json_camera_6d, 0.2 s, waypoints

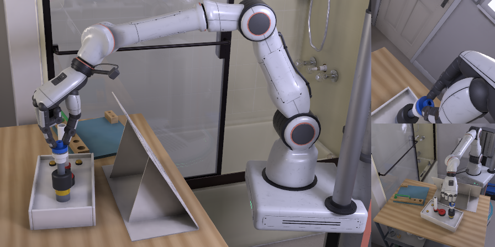R -340 44 1422, -6 91 41, -85 17 -50, 5, tips 21 47 176, 23 83 179, 9 63 89, -15 60 80, -31 60 72. Base. Camera 886, 4 -91 -42
{"arm": {"position": [-0.340, 0.044, 1.422], "rotation": [0.523, 0.384, -0.761, -0.850, 0.169, -0.499], "gripper": 0.005, "thumb": [0.021, 0.047, 0.176], "index": [0.023, 0.083, 0.179], "middle": [0.009, 0.063, 0.089], "ring": [-0.015, 0.060, 0.080], "little": [-0.031, 0.060, 0.072]}, "base": [0.000, 0.000, 0.000]}

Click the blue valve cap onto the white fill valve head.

{"arm": {"position": [-0.340, 0.061, 1.430], "rotation": [0.523, 0.381, -0.763, -0.851, 0.180, -0.494], "gripper": 0.000, "thumb": [0.022, 0.062, 0.172], "index": [0.026, 0.064, 0.173], "middle": [0.009, 0.063, 0.089], "ring": [-0.015, 0.060, 0.080], "little": [-0.031, 0.060, 0.072]}, "base": [0.000, 0.000, -0.001]}
